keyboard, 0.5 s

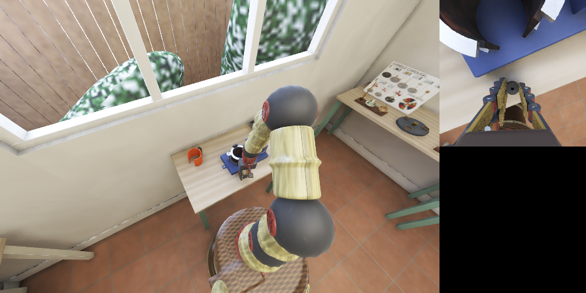R 152 886 432, 0 100 0, 99 0 13, 23. Camera 923, 0 80 60, 100 0 0

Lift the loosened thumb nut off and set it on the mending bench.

> f12 s1 e5 z15
